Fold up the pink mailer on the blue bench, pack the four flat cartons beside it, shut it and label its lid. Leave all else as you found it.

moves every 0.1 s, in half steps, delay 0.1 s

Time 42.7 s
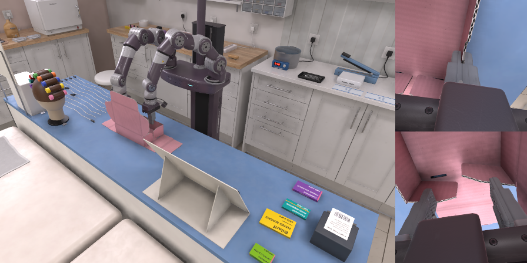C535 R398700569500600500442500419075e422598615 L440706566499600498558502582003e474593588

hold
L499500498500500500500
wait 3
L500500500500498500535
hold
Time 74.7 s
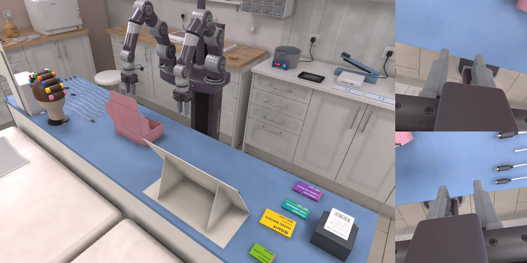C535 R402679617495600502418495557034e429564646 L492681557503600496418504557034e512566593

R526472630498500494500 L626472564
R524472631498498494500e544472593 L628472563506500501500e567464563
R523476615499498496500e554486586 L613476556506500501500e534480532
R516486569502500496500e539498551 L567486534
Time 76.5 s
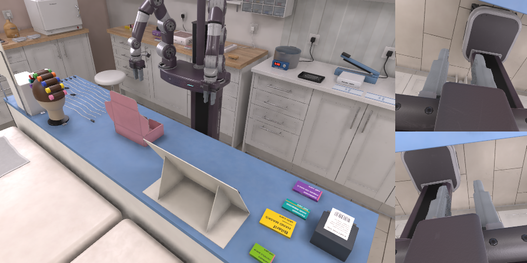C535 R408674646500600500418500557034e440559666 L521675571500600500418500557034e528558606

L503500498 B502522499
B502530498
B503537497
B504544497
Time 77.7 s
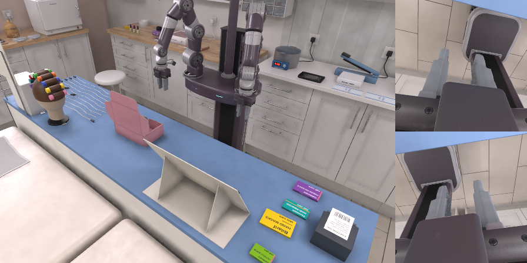C535 R456674607500600501419500559034e489559627 L567675529500600500420500559034e575558564

B507575495
B507575495
B506574496
B506572496
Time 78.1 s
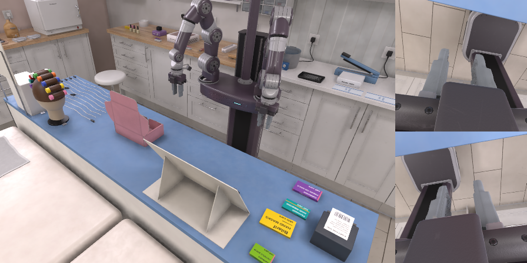C535 R477674590500600501420500560034e507559612 L586675510500600500420500560034e592558548

B506570495
B506567495
B506562496
B505557497
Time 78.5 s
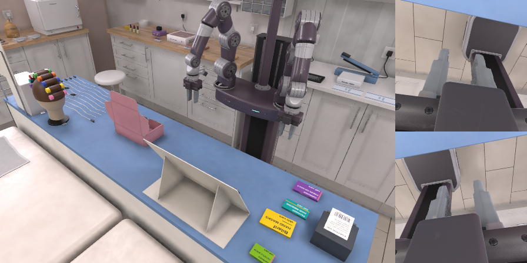C535 R501673570500600501421499561034e534559589 L609675488500600500421500562034e617558524

B504552497
B504546497
B504541497
B503534498
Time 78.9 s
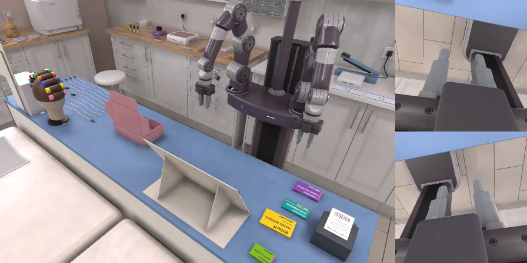C535 R514673558500600501421499562034e545559579 L621675476500600500422500562034e629558513

B502526498
B501518499
B501511499
hold
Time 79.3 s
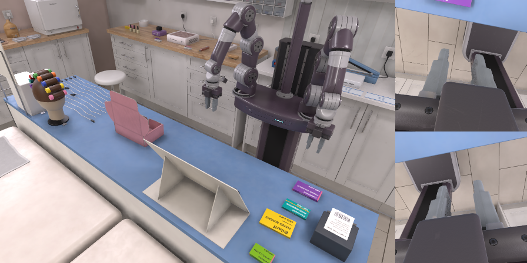C535 R521673552500600501422499562034e555559570 L629675469500600500422500563034e638558504

hold
hold
hold
hold
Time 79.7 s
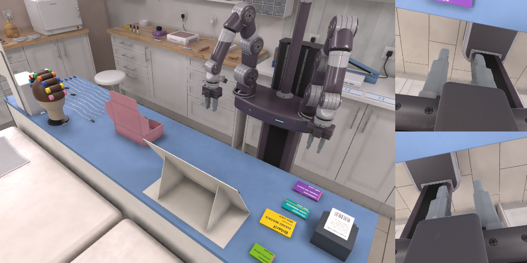C535 R521674552500600501422500562034e555559570 L628675469500600500422500563034e638558504

L468512454495500504540
L434526407491500507540
L415534383489500509540
L414534382487500510528
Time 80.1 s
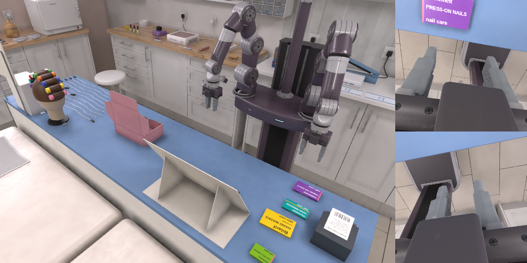C535 R521674552500600500422500562034e555559570 L620678457498600497422500563075e634561496

L415532383486500511500
L417532385486500511500
L418530384486498511500
L417530382486498511500
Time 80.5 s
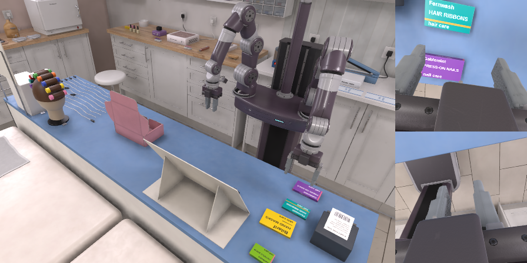C535 R521674552500600501422500562034e555559570 L600686430491599488422500562093e622574474

L415530383484500512500
L415530383484500512500
L415530383484500512500
L417530385486500511500
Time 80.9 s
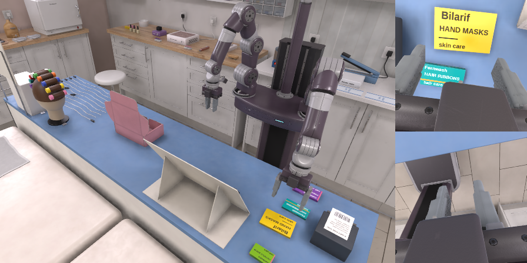C535 R521674552500600501422500562034e555559570 L585693408485597481421500562093e616584464

L417534385486500511500
L419536385486500511500
L422540388486500511500
L426542398486498511500
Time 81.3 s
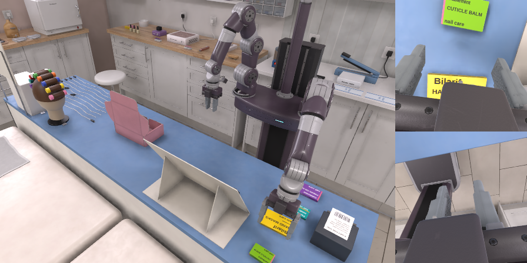C535 R521674552500600501422500562034e555559571 L568700385479594474421500562093e608605453

L451530434489498509500
L479510473
hold
hold
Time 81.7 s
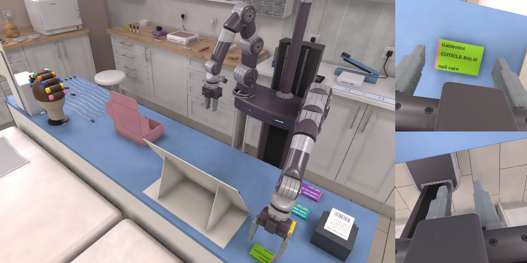C535 R521674551500600501422500562034e555559571 L560706373475592469421500561093e604628448

L503498500
hold
L500508500498502501500
L497528500497506500500
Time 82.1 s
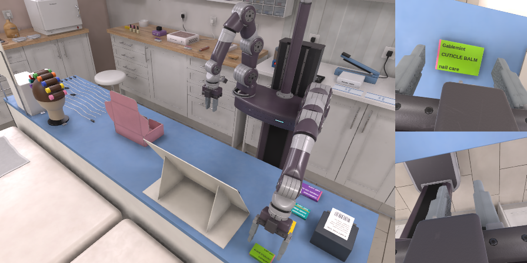C535 R521674552500600501422500562034e555559571 L560706373475591468421500561093e604628448

L497542500497508500500
L498538501
L500526500
L501518502
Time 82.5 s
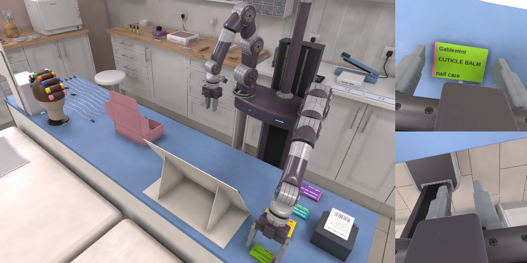C535 R521674551500600501422500562034e555559571 L559714373474591468423500564093e604635448

L501510502
hold
hold
hold
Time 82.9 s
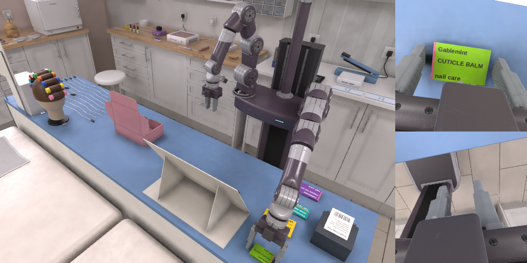C535 R521674552500600501422500562034e555559571 L559716372474591468423501564093e604638448

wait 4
L500496503
hold
hold
hold
L501498502500500500472
hold
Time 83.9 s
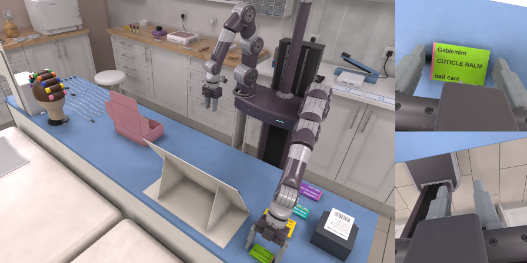C535 R521674552500600501422500562034e555559571 L559716373474591468423501564092e604638448

hold
hold
L504486505
L509460511503500500500
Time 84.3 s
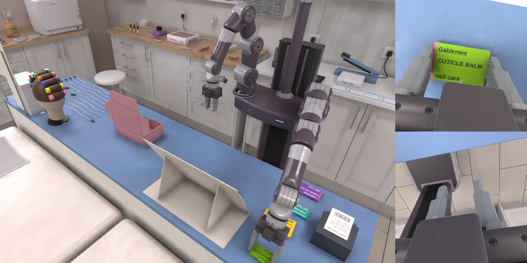C535 R521674552500600501422500562034e555559571 L559716373474591468423501564073e604638448

L520442525503500500504
L540446550
L554464572502498499500
L561482584
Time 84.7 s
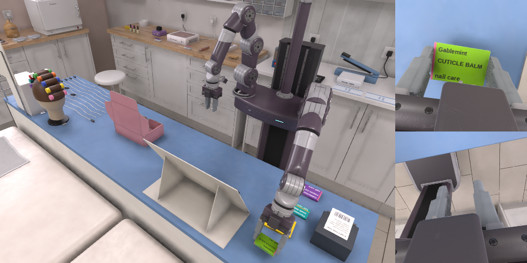C535 R521674552500600501422500562034e555559571 L564706379473591468423500564073e606620449

L561494590502498499500
L561500590
L561500590502498499500
L561500590
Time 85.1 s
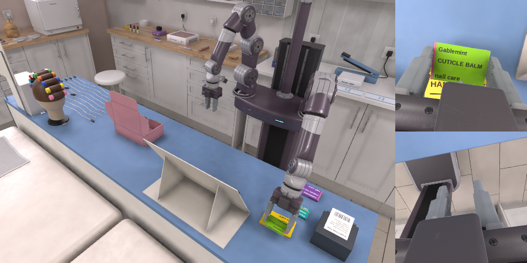C535 R521674552500600501422500562034e555559570 L577705397474591468422500563073e611601456

L561502590
L561502590503498500500
L554502577
L532502546
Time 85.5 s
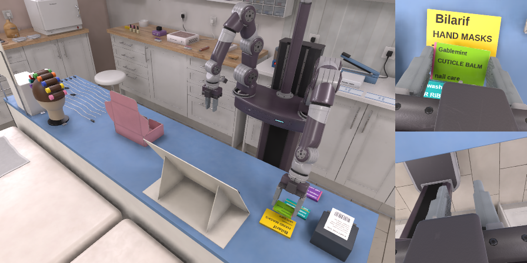C535 R521674552500600501422500562034e555559570 L590705416474591468421499562073e621595472

hold
hold
hold
hold
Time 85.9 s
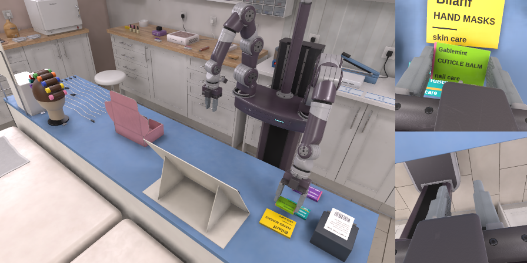C535 R521674551500600501422500562034e555559570 L591705418474591468421499562073e622595473

L527504512499500498500
L553512519
L564518523499498498500
L555520521
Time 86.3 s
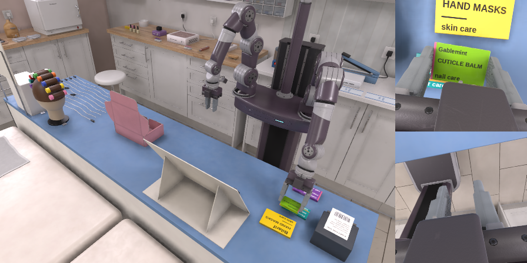C535 R521674552500600501422500562034e555559570 L599707421475591468421500562073e627598477

L534522514
L515520506
L504516502
L501512502
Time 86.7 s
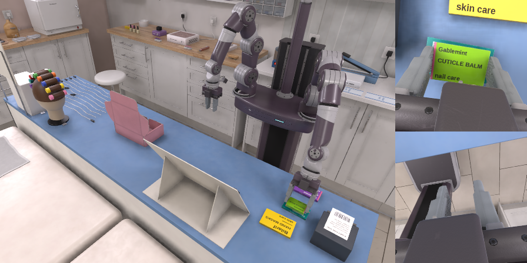C535 R521674552500600501422500562034e555559570 L604712423476591468421501561073e629602479

hold
hold
hold
hold
L501498502500500500516
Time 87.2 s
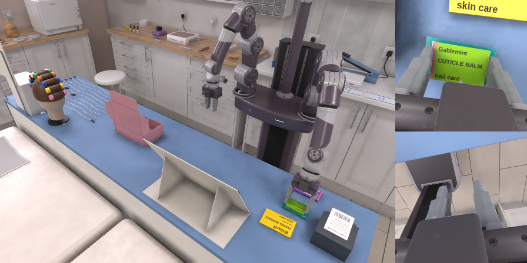C535 R521674552500600501422500562034e555559570 L604713423476591468421501561073e629603479

L501492502
L500474500505500496500
L500460500509500493500
L498466501517502489500
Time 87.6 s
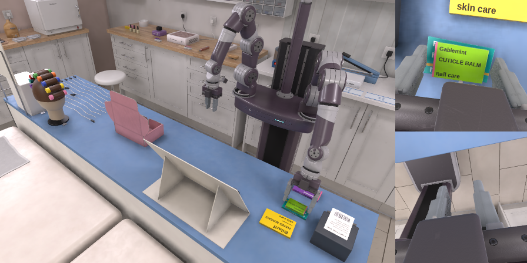C535 R521674552500600501422500562034e555559570 L604709423477592469421501561089e629600478

L498484501522504485500
Re501500502 L498494501524506481500e465466431
L500496503524506481500
L504494502521516481500
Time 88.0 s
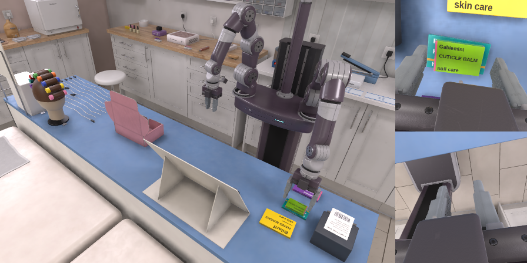C535 R521674551500600501422500562034e555559570 L603706423487598484423500564089e623589464

L505494503518540481500
L505494503514558482500
L502496503507568487500
L500498503504570492500
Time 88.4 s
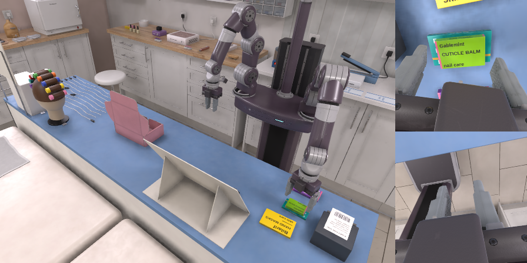C535 R521674552500600501422500562034e555559571 L604705423498600499452500588089e619590460

L502496503502570496500
L502496503500570497500
L502498503500570500500
L502498503500570500500
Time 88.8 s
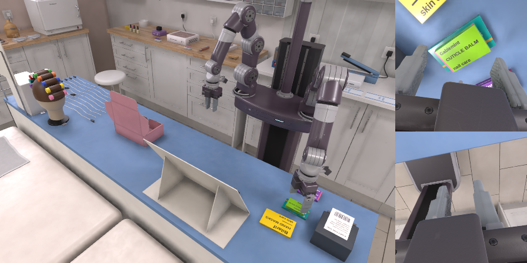C535 R521674552500600501422500562034e555559571 L604705423500600500501500600089e619590460

L502498503500570500500
L502496503499570498500
L502496503497570500500
L502498503498556501500
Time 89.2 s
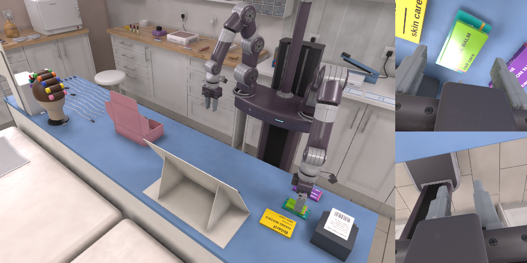C535 R521674552500600501422500562034e555559570 L605704424500600500550500586089e619590461

L502498503500530500500
hold
L498498501
hold
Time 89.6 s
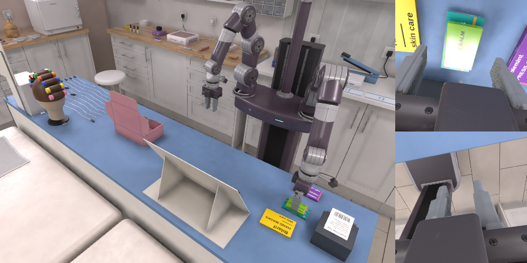C535 R521674552500600501422500562034e555559570 L605704424500600500562500579089e619589460

L502510499500500500486
L505536496
L503554495
L502550499
